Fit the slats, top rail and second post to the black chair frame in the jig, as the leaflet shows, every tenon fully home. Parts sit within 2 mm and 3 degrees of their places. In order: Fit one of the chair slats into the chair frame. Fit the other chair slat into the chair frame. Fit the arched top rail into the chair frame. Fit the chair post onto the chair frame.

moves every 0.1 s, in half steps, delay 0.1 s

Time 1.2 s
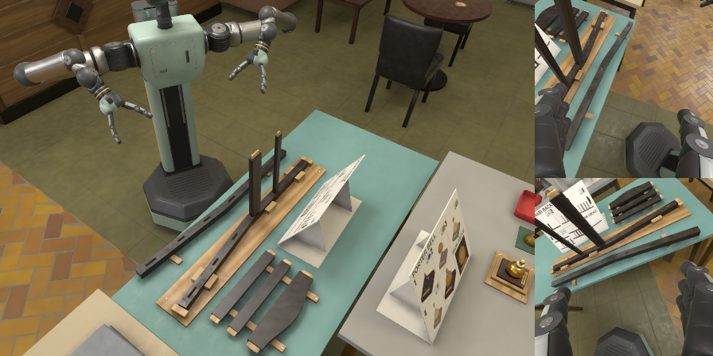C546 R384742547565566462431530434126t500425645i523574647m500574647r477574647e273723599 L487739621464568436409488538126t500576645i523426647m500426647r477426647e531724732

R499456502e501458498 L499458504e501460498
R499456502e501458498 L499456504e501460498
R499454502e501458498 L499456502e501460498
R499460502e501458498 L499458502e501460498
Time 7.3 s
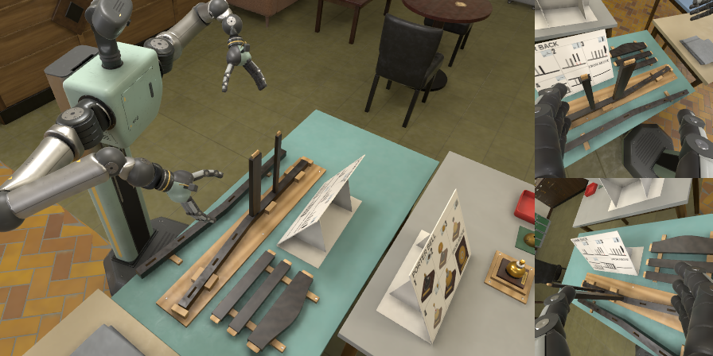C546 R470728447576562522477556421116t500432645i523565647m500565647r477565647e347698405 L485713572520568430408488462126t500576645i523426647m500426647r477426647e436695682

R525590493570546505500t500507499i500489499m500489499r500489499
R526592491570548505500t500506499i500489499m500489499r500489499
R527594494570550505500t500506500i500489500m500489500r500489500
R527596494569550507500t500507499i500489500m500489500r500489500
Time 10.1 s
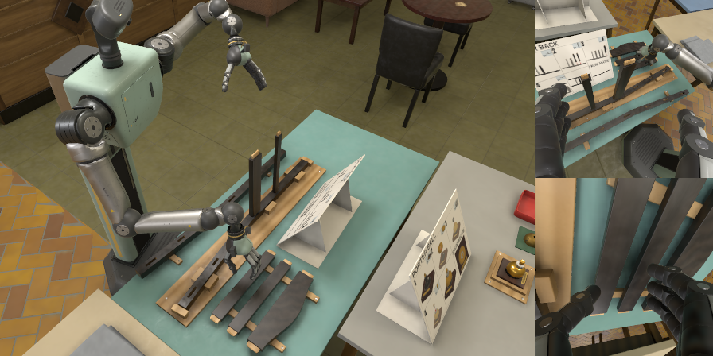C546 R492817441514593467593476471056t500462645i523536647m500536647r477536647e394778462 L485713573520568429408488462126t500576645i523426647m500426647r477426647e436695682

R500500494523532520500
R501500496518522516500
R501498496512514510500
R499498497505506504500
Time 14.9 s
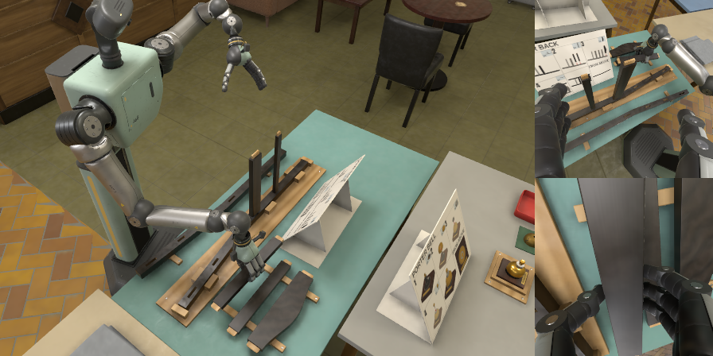C546 R497816442518597484570476433039t500471644i523527646m500527646r477528646e399778472 L485713572520568429408488462126t500576645i523426647m500426647r477426647e436695682

R516470509495518455500
R517472512493518454500
R515472511493518454500e444514493
R511470512496518453500e445512489
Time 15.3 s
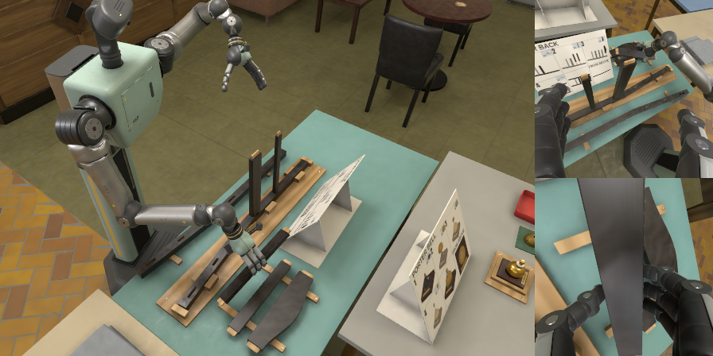C546 R501809444546585476548453426039t500471644i523527646m500527646r477528646e388783474 L485713572520568429408488462126t500576645i523426647m500426647r477426647e436695682

R506466514498516453500e449508490
R500462519498516451500e449508497
R495456524500516452500
R477446533502512453500
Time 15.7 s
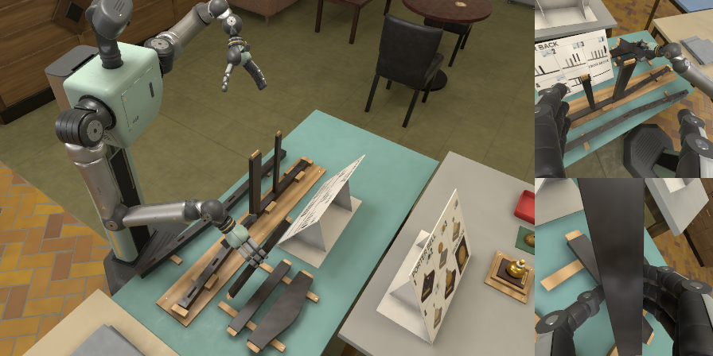C546 R504802447569564467519440422039t500471644i523527646m500527646r477528646e376785472 L485713572520568429408488462126t500576645i523426647m500426647r477426647e436695682

R463436539504510455500
R448434547508506461500
R440436552515502467500
R440450563521504467500e431498541
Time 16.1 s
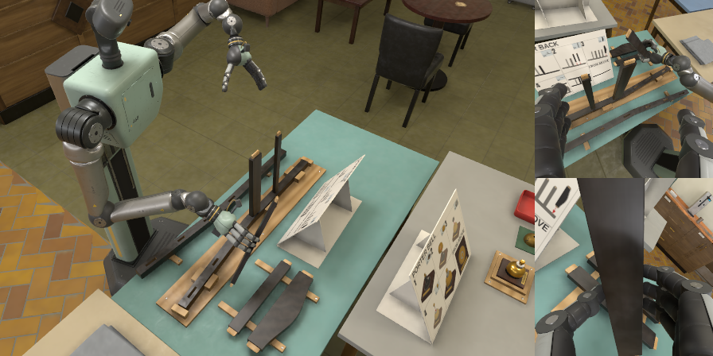C546 R497789455584541463493441419039t500471644i523527646m500527646r477528646e362787477 L485713573520568429408488462126t500576645i523426647m500426647r477426647e436695682

R446460573526510464500e437496560
R455476576530516465500
R466490575531518468500
R475500572532520472500
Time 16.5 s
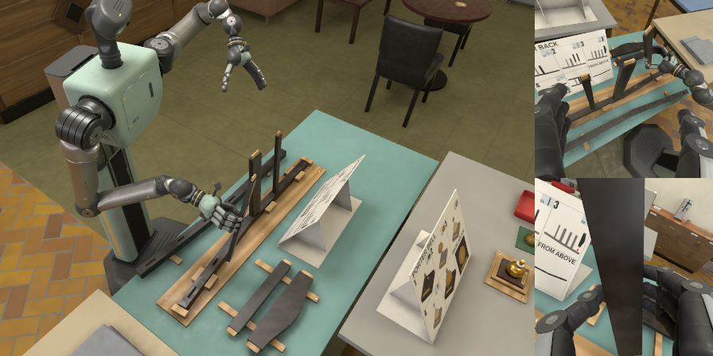C546 R485780470589526463474462411039t500471644i523527646m500527646r477528646e348786490 L485713572520568429408488462126t500576645i523426647m500426647r477426647e436695682

R479504567531520474500
R483504555526516477500
R486504544521512481500
R489504534517510486500e499494529
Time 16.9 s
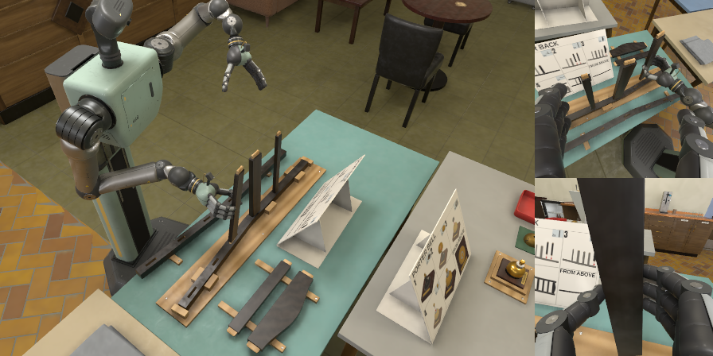C546 R481780484588518455457488411039t500471644i523527646m500527646r477528646e344783507 L485713573520568429408487462126t500576645i523426647m500426647r477426647e436695682

R493500523511508491500e505498512
R496500511506504495500e503500503
R497498503
hold
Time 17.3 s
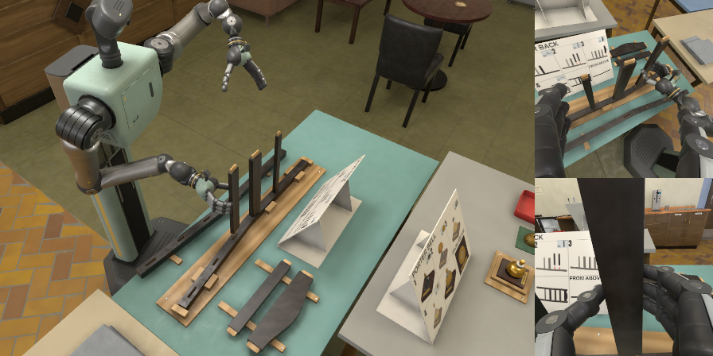C546 R479781489586516452451500413039t500471644i523527646m500527646r477528646e344782511 L485713572520568429408488462126t500576645i523426647m500426647r477426647e437695682

hold
hold
R496502499
R496508499503500499500
R494510498
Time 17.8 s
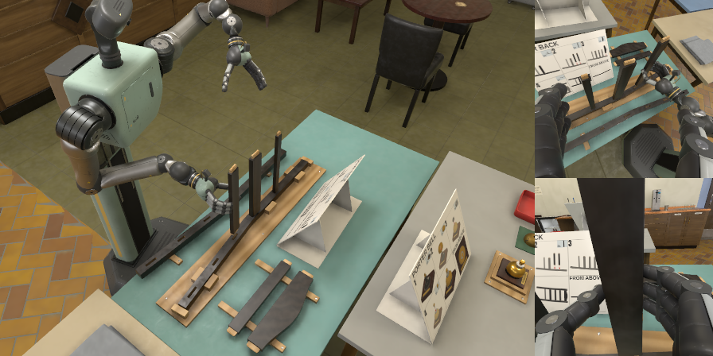C546 R479781489586516452451500413039t500471644i523527646m500527646r477528646e344782511 L485713572520568429408488462126t500576645i523426647m500426647r477426647e436695682

R494510498
R496510499
R496510499
R496508499503500499500
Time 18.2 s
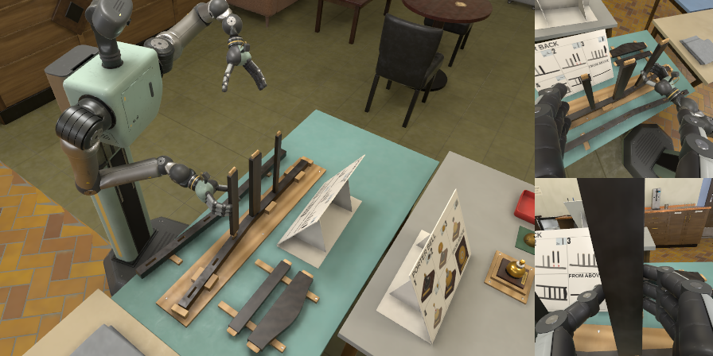C546 R479784489586516452451501413039t500471644i523527646m500527646r477528646e343782510 L485713572520568429408488462126t500576645i523426647m500426647r477426647e436695682

R496508499
R496508499
R496508499
R496508499
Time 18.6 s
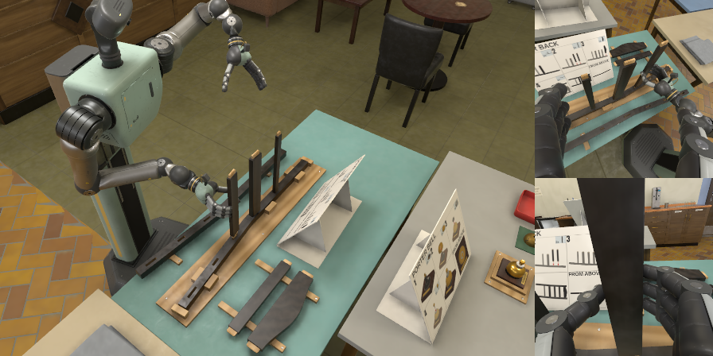C546 R479786489586516452451502413039t500471644i523527646m500527646r477528646e342782510 L485713572520568429408488462126t500576645i523426647m500426647r477426647e436695682

R497508497
R499508497
R501508498
R501508498
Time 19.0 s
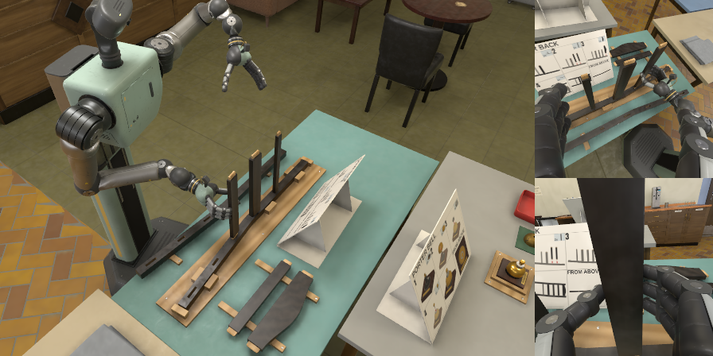C546 R479788489586516452451502413039t500471644i523527646m500527646r477528646e342782509 L485713572520568429408488462126t500576645i523426647m500426647r477426647e436695682

R499510497
R496510499
R496508499
R498508499
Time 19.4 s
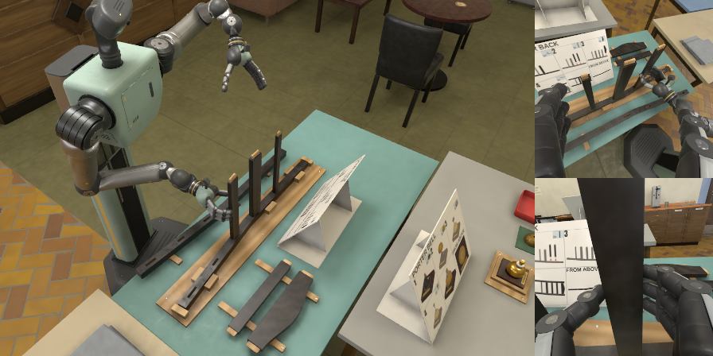C546 R479791489586516452451502413039t500471644i523527646m500527646r477528646e342782509 L485713572520568429408488462126t500576645i523426647m500426647r477426647e436695682

R498510499
R498508499
R498506499
R498510499
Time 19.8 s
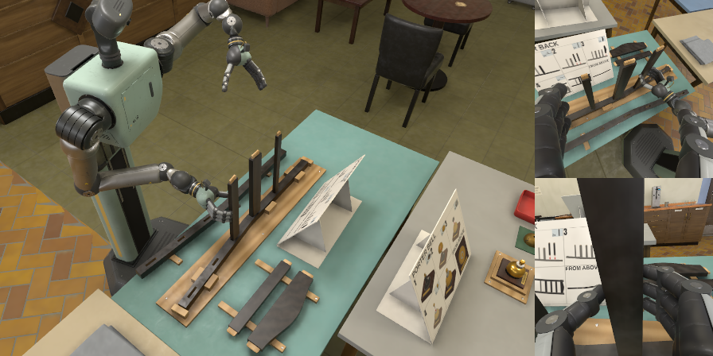C546 R479792489586516452451502413039t500471644i523527646m500527646r477528646e342782509 L485713573520568429408488462126t500576645i523426647m500426647r477426647e436695682

R498514499
R499498497
hold
hold
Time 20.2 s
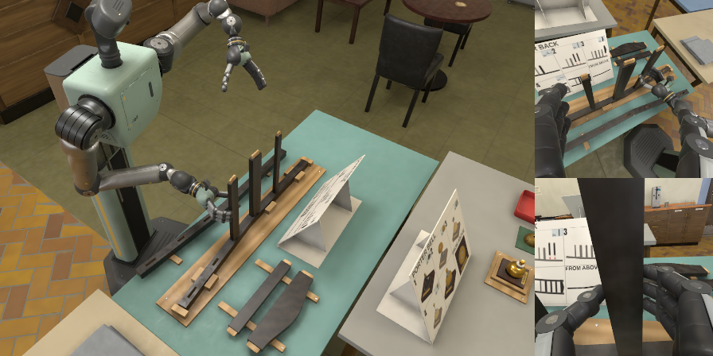C546 R479792489586516452451502413039t500471644i523527646m500527646r477528646e343782509 L485713573520568429408488462126t500576645i523426647m500426647r477426647e437695682

hold
R496500501
hold
Rt500521493i500488497m500488497r500488497
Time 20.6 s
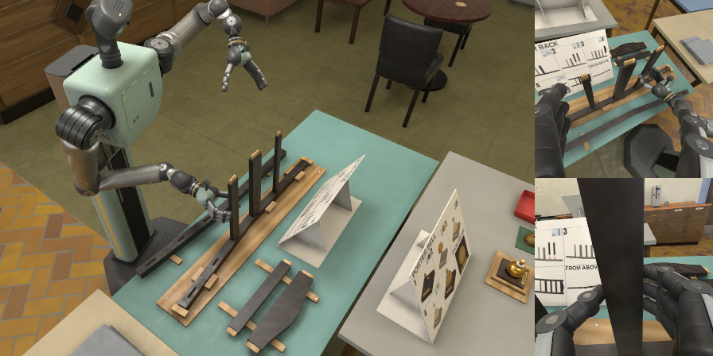C546 R479792489586516452451502413039t500471644i523527646m500527646r477528646e342782509 L485713573520568429408488462126t500576645i523426647m500426647r477426647e437695682

Rt500505499i500497500m500497500r500497500
R499502497t500499500i500501500m500501500r500501500
hold
Rt500499500i500501500m500501500r500501500
Ri500501500m500501500r500501500
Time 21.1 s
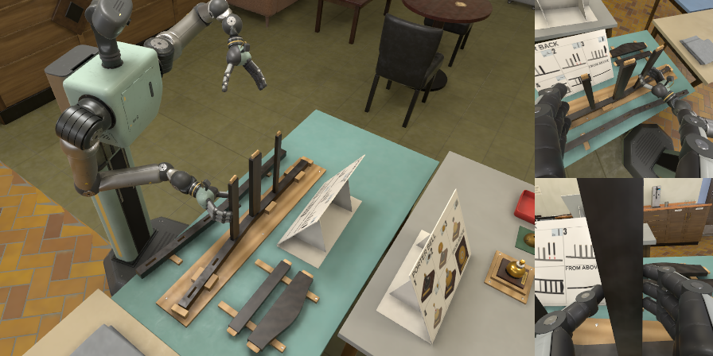C546 R479793489586516452451502413043t500469645i523529647m500529647r477529647e342782509 L485713573520568429408488462126t500576645i523426647m500426647r477426647e436695682

Rt500497500i500504500m500504500r500504500
Rt500493500i500507500m500507500r500507500
R493498502t500493500i500506500m500506500r500506500
R483494507t500496500
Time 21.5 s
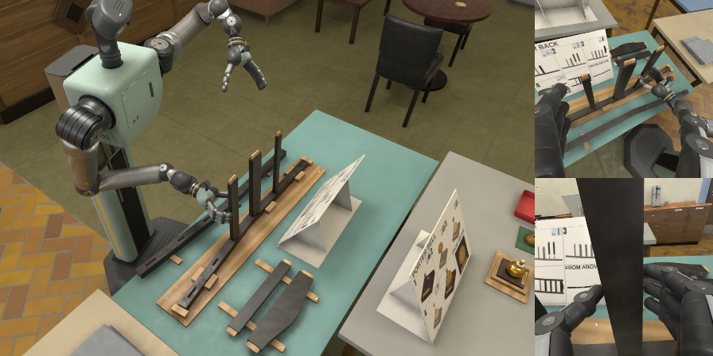C546 R479793489586516452451502413050t500465645i523533647m500533647r477534647e342783509 L485713572520568429408488462126t500576645i523426647m500426647r477426647e436695682

R471492512499500502500
R456494513498498506500
R450500507498496514500
R452516485494490527500
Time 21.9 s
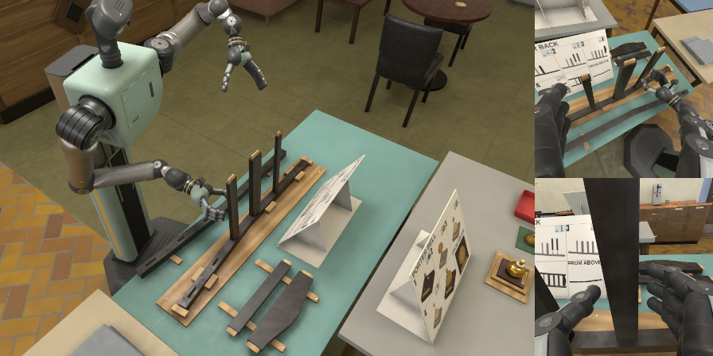C546 R472792492586519453452499412055t500463645i523536647m500536647r477536647e337781510 L485713573520568429408488462126t500576645i523426647m500426647r477426647e436695682

R463528463492486539500
R471534451490484545500
R479534447490484545500
R483534447491486543500
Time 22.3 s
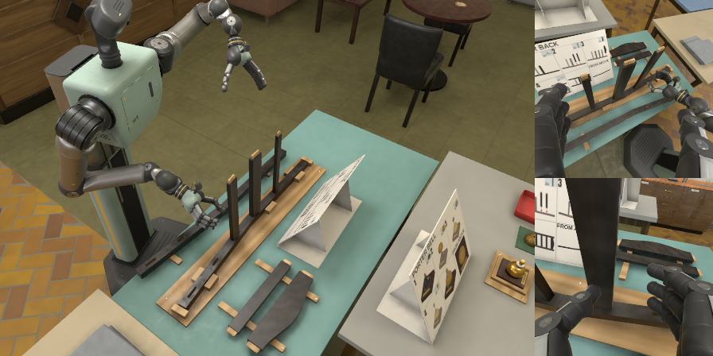C546 R465799484582541460465481408055t500463645i523536647m500536647r477536647e331779504 L485713572520568429408488462126t500576645i523426647m500426647r477426647e437695682

R486536445492486546500
R486538443491484548500e540518473
R491536441490484545500
R495536436488484545500
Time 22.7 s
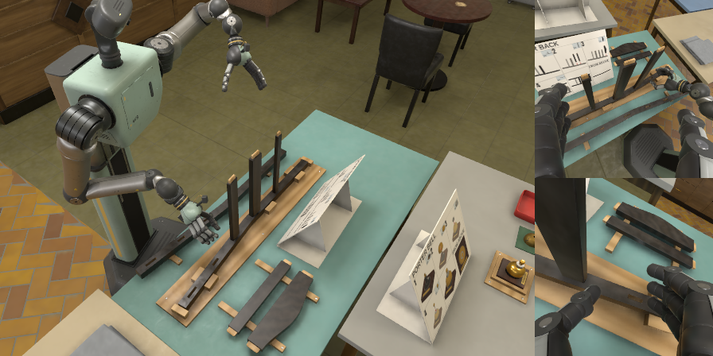C546 R462808472569564465485465407055t500463645i523536647m500536647r477536647e336782498 L485713573520568429408488462126t500576645i523426647m500426647r477426647e436695682

R504536434487482542500
R519534424486480539500
R536528419484480531500
R555512423486480512500
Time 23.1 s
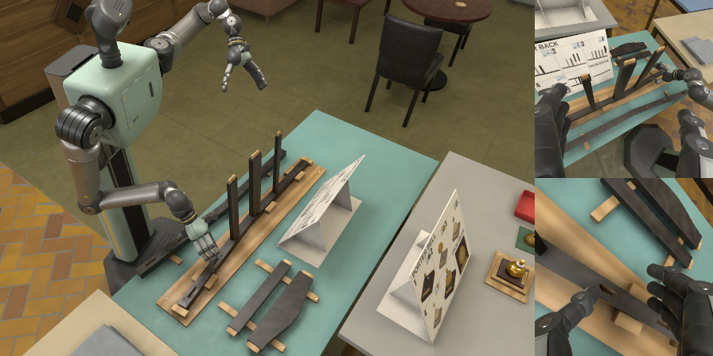C546 R465816458552578466510455411055t500463645i523536647m500536647r477536647e351786490 L485713573520568429408488462126t500576645i523426647m500426647r477426647e436695682

R572502430489480501500
R579496441493478502500
R583494448495474509500
R579494454499472523500
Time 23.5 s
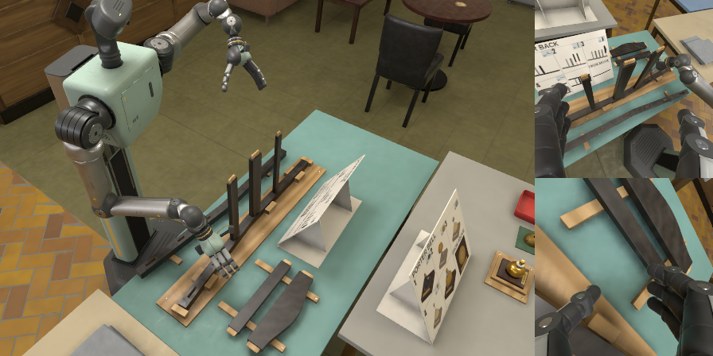C546 R481817444553578468527449418055t500463645i523536647m500536647r477536647e364787488 L485713573520568429408488462126t500576645i523426647m500426647r477426647e436695682

R569498461502474534500
R554498467505476539500
R546498473504476541500
R541498475503478543500
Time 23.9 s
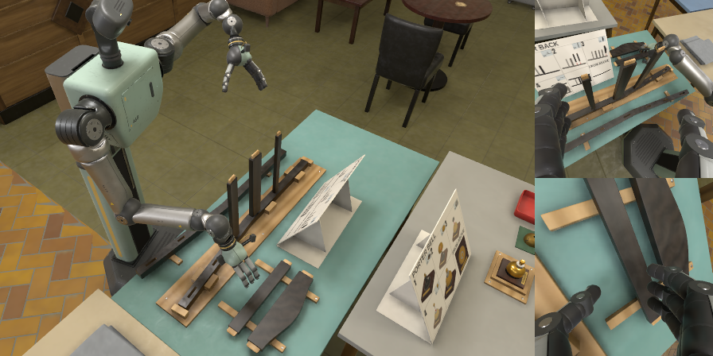C546 R495817436536591479554461426055t500463645i523536647m500536647r477536647e387784478 L486713572520568430408488462126t500576645i523426647m500426647r477426647e436695682

R538500478506480542500
R536500480506482540500
R533502483505482537500
R528500484503484532500
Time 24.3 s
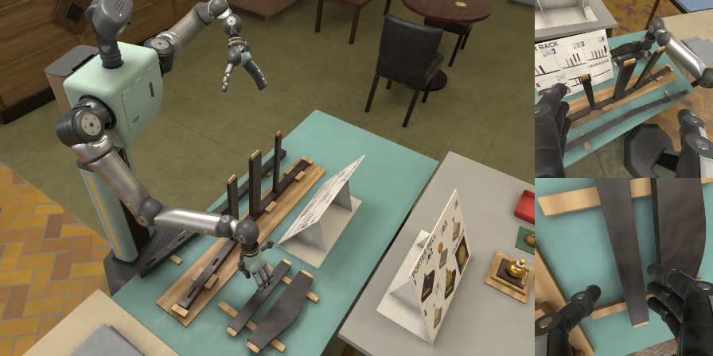C546 R503818432509599485574484435055t500463645i523536647m500536647r477536647e409772468 L485713572520568430408488462126t500576645i523426647m500426647r477426647e436695682

R523500488502488526500
R513500492503490518500
R509498492503494511500
hold
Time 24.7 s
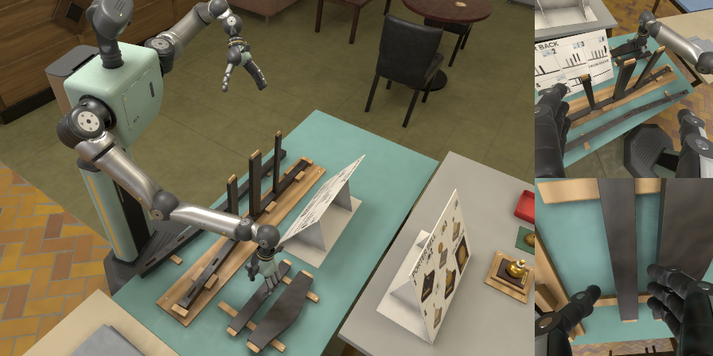C546 R508818430492599487581499442055t500463645i523536647m500536647r477536647e424759464 L485713572520568430408488462126t500576645i523426647m500426647r477426647e435695682

R499498497499500502500
hold
hold
R497514501
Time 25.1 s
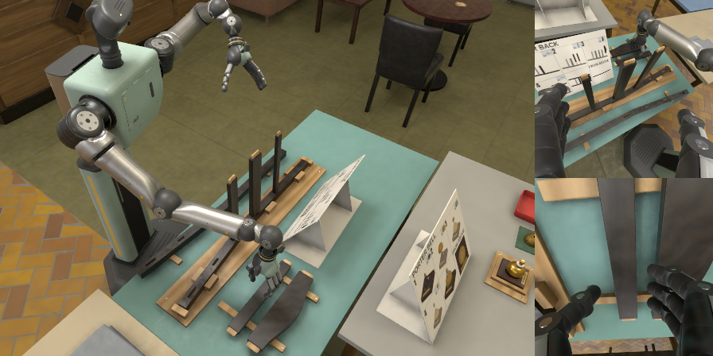C546 R508818430490599487582500442055t500463645i523536647m500536647r477536647e427756463 L485713572520568429408488462126t500576645i523426647m500426647r477426647e435695682

R499532504501500498500
R499544504
R497550501
R498548499
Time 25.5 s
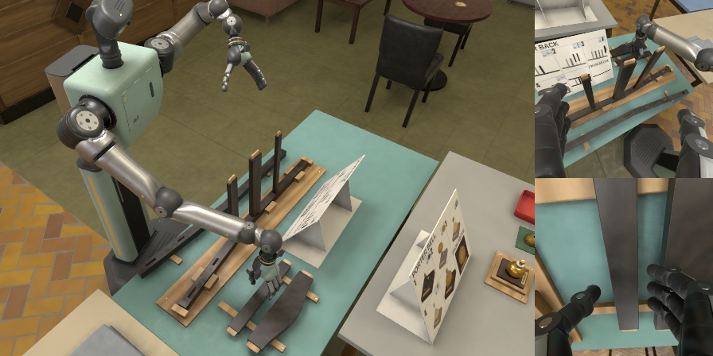C546 R509826430491599487582500442055t500463645i523536647m500536647r477536647e428755464 L485713572520568429408488462126t500576645i523426647m500426647r477426647e435695682

R498540499
R498528499
R496520501
R496508499
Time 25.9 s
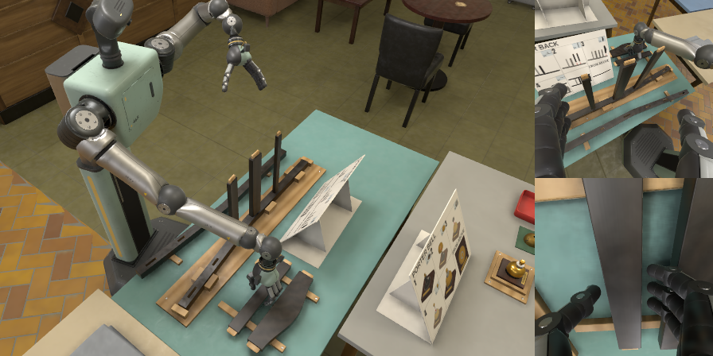C546 R509834430491599487582500442055t500463645i523536647m500536647r477536647e431752465 L485713572520568429408488462126t500576645i523426647m500426647r477426647e436695682

hold
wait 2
R496498501
hold
R496500501t500503500i500497500m500496500r500497500
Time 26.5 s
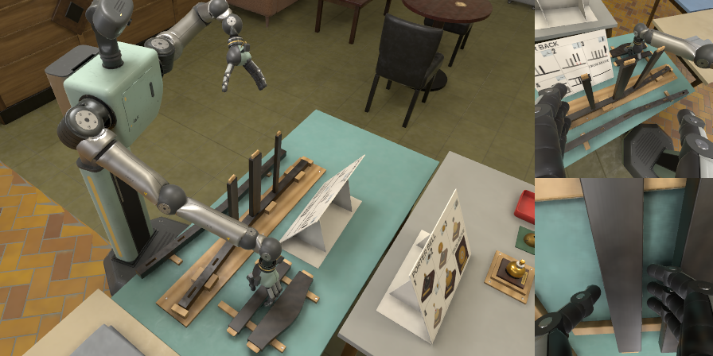C546 R509835430491599487582500442055t500463645i523536647m500536647r477536647e431752465 L485713572520568429408488462126t500576645i523426647m500426647r477426647e435695682

R496504499t500507500i500493500m500493500r500493500
R496506499t500510500i500490500m500490500r500490500
Rt500512500i500488500m500489500r500488500
Rt500504500i500498500m500498500r500498500
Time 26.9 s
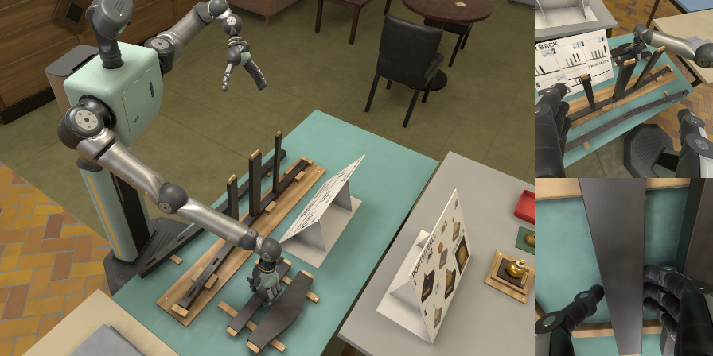C546 R509836430491599487582500442043t500469645i523529647m500529647r477529647e432751465 L485713572520568429408488462126t500576645i523426647m500426647r477426647e435695682

Rt500513496i500495498m500494498r500495498
Rt500525491i500489496m500489496r500489496
Rt500531487i500484495m500484495r500485495
Rt500529488r500485496
Rt500530487i500482495m500482495r500483495
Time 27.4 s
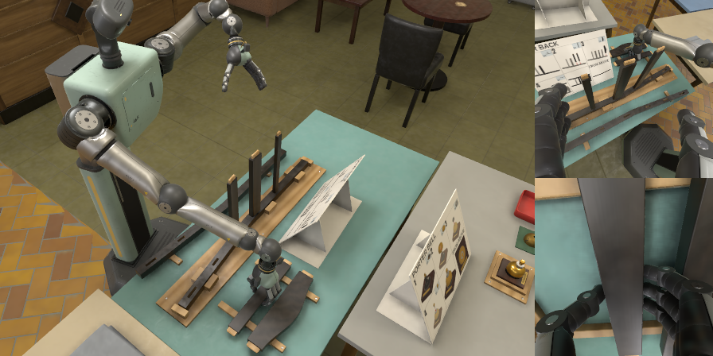C546 R509837430491599487582500442039t500471644i523528646m500528646r477528646e432751465 L485713572520568429408488462126t500576645i523426647m500426647r477426647e435695682

Rt500530488
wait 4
R496494501
hold
hold
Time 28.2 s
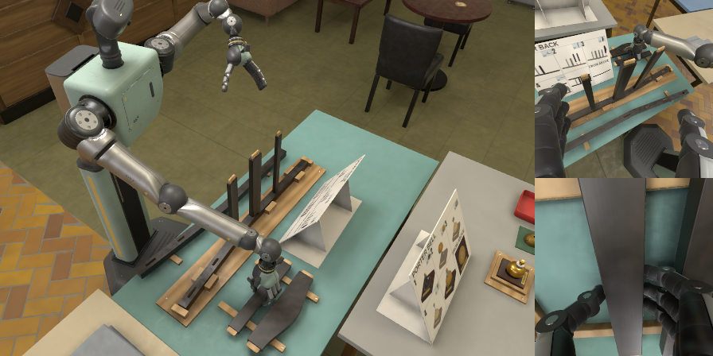C546 R509836431491599487582500442039t500472644i523528646m500528646r477528646e432751465 L485713572520568429408488462126t500576645i523426647m500426647r477426647e435695682

hold
R496480501
R497460501
R496442501497502495500
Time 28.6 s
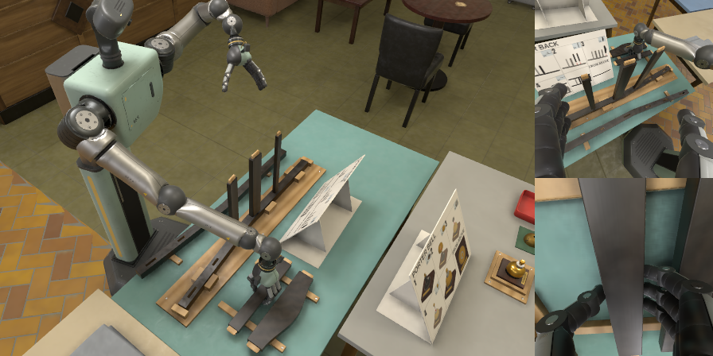C546 R509834431491599487582500442039t500472644i523528646m500528646r477528646e431752465 L486713572520568429408488462126t500576645i523426647m500426647r477426647e435695682

R496428499495504488500
R494436500493510475500
R491452501488516465500
R487466502485518460500
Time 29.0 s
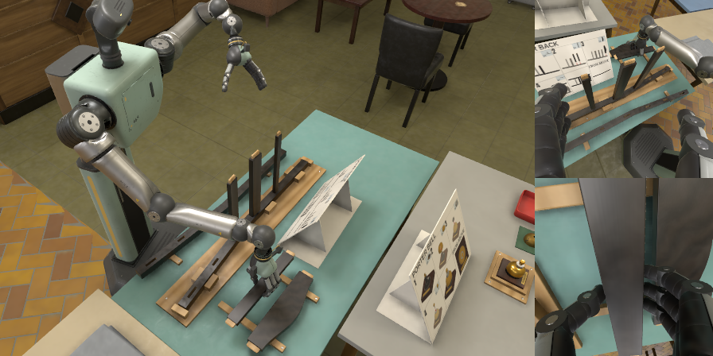C546 R508820430504599483577486438039t500472644i523528646m500528646r477528646e421763465 L485713572520568429408488462126t500576645i523426647m500426647r477426647e435695682

R491472501484518457500
R491478501484518457500
R491482501486518458500
R491482503487518456500
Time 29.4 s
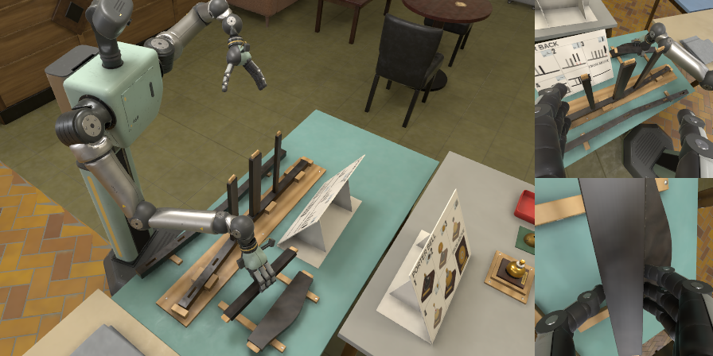C546 R507815430531590470559457431039t500472644i523528646m500528646r477528646e404775466 L485713572520568429408488462126t500576645i523426647m500426647r477426647e436695682

R488478505488518457500
R484472510490518457500
R480466510493518454500
R476460516499518456500
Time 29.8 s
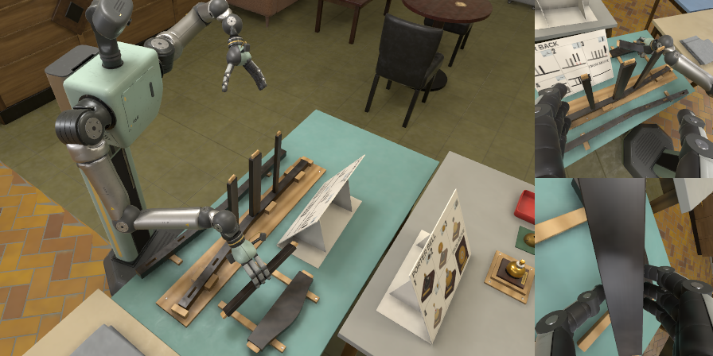C546 R505809432553573458531437429039t500472644i523528646m500528646r477528646e389781467 L485713572520568429408488462126t500576645i523426647m500426647r477426647e436695682

R473454521504518455500
R466444527509518457500e443516528
R459434531516516457500
R453426536519512458500
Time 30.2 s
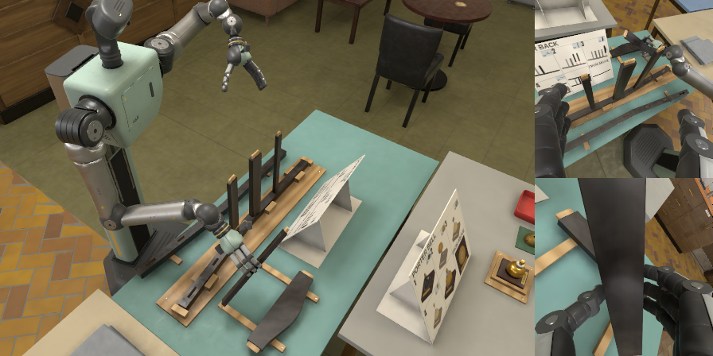C546 R499798436568556453499436423039t500472644i523528646m500528646r477528646e376785472 L485713572520568429408487462126t500576645i523426647m500426647r477426647e436695682

R448430538523512459500
R443438541525512460500
R441452540525510460500
R437468539525510460500e414492540
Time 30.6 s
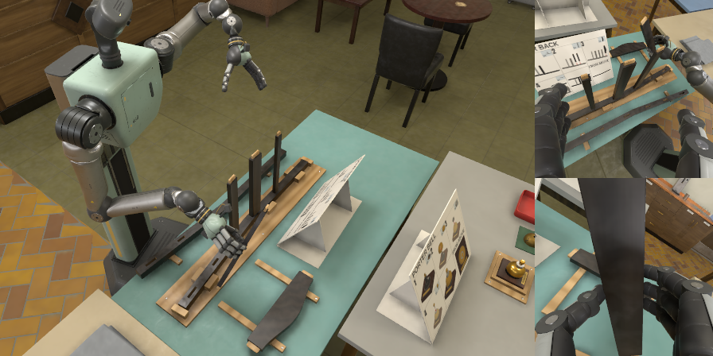C546 R487784445579542455475455415039t500472644i523528646m500528646r477528646e361787483 L485713573520568429408488462126t500576645i523426647m500426647r477426647e436695682

R433480540525512460500e406486538
R431494541525512462500
R432504537523510465500
R439510533520510469500
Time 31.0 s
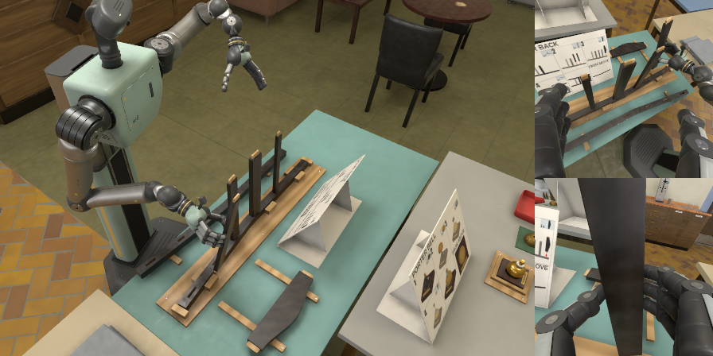C546 R473780453585527454458481411039t500472644i523528646m500528646r477528646e341784492 L485713572520568429408488462126t500576645i523426647m500426647r477426647e436695682

R450510526517508474500
R462506520512506481500
R473504513509504486500
R486502506
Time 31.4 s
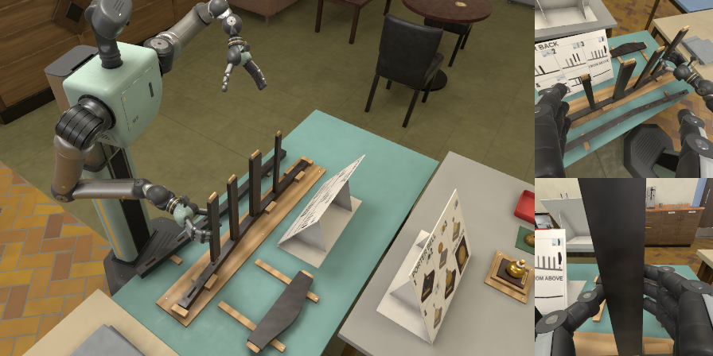C546 R464782458586517452451499413039t500472644i523528646m500528646r477528646e327778498 L485713573520568429408488462126t500576645i523426647m500426647r477426647e436695682

hold
R498498499
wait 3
R499500497
hold
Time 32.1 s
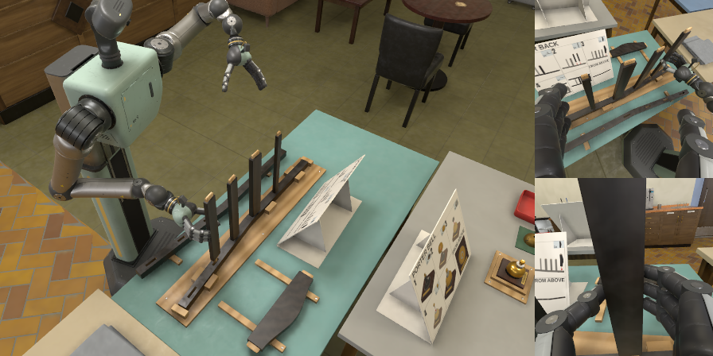C546 R463782459586516451451501413039t500472644i523528646m500528646r477528646e325777499 L485713573520568429408488462126t500576645i523426647m500426647r477426647e436695682

hold
R496500499
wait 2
R498500499
R496504501
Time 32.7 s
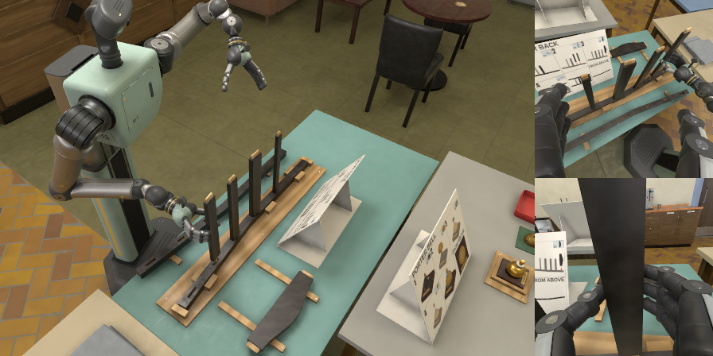C546 R463782459586516451451501413039t500472644i523528646m500528646r477528646e325777498 L485713572520568429408488462126t500576645i523426647m500426647r477426647e436695682

R493508502501502498500
R493510502
R494508500
R494508500
